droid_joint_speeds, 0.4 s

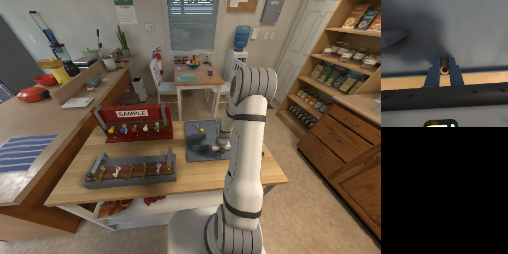R joints 13 33 126 0 21 -13, 469 -97 23, 0 0 -100, -1 -100 0, 15. Torso joints 554. Base. Camera 6 140 731, 73 -9 -68, -12 -99 0

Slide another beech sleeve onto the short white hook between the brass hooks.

[-0.09, -0.28, 0.03, 0.00, 0.26, 0.09, 0.91, 0.000, 0.000, 0.000, 0.000]
